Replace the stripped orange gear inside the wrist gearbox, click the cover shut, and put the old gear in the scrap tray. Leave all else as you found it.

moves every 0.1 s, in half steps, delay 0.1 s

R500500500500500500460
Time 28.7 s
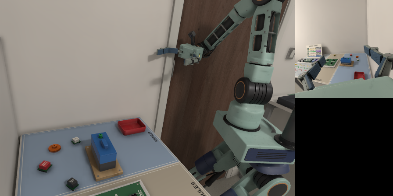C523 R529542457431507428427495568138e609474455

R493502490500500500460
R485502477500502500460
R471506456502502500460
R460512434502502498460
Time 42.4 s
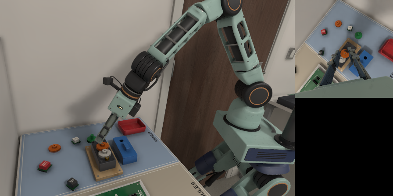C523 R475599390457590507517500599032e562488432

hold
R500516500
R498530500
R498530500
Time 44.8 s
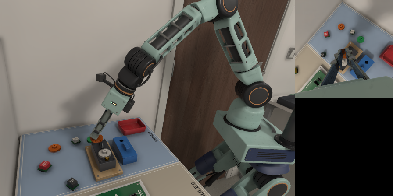C523 R468597390457590505511500599014e558491434

R434566502498482502500
R448576501498482504500
R470568502500484504500
R488552501500488502500
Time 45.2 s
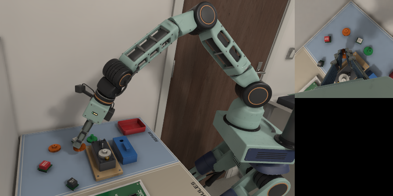C523 R454610391458591499499500600014e545504437

R498532500
R500518500500498500518
R500508498
hold
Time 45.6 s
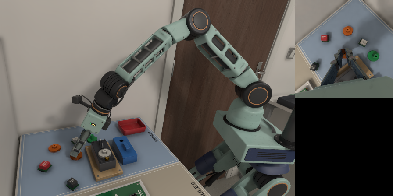C523 R452618391457590497493500600014e542508437

hold
hold
hold
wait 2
R498484502
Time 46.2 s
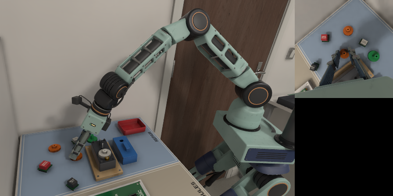C523 R452618390457590497493500600032e542508437

R492468504500502500500
R469462512500504502500
R443468517500506502500
R421482527500506500500
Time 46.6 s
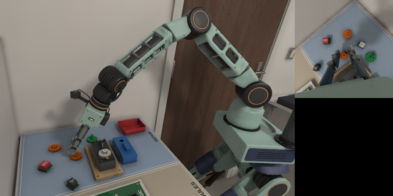C523 R451614391457590498494500600032e542507438

R416492529500506502500
R431504526500506502500
R457510515
R478506507500502502500
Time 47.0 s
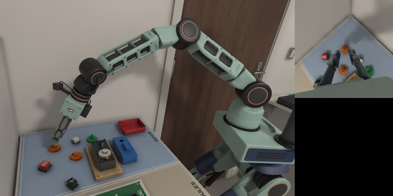C523 R433611397457590500499500600032e535518438

hold
hold
hold
R498520498
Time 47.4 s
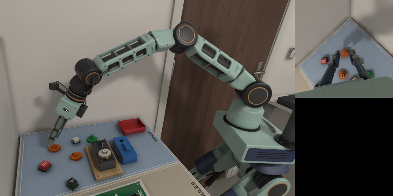C523 R430611398456590500500500600032e534520438

R496536498
R498536500
R500522500
R500510500
